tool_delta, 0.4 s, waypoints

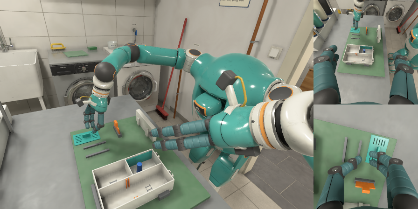R -228 438 540, -27 96 -13, -70 -10 71, 17, tips 0 -18 145, 12 16 147, -12 16 147. L 79 213 275, -47 59 66, 83 5 55, 126, tips 0 75 145, 12 -74 147, -12 -74 147. Base. Camera 537, 3 50 86, 100 -7 0

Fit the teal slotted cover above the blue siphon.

R503549526495503532501t500500500i500500500m500499500 L500500500
